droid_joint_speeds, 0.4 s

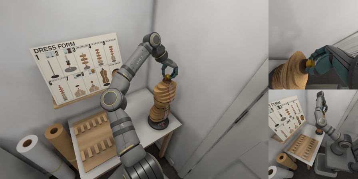R joints 13 73 -114 69 50 95 50, 260 -427 424, 0 -1 -100, -82 -57 1, 23, tips 12 17 104, 21 52 105, 5 53 107. Torso joints 552. Base. Camera -2 98 831, 52 -52 -67, -71 -71 0

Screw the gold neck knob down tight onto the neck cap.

[-0.47, -0.23, 0.07, 0.75, 0.27, -0.82, -1.40, 0.60, 0.000, -0.012, 0.000, 0.000, 0.019, 0.001, 0.000, 0.016, -0.001, -0.001, 0.000, 0.000, 0.000]
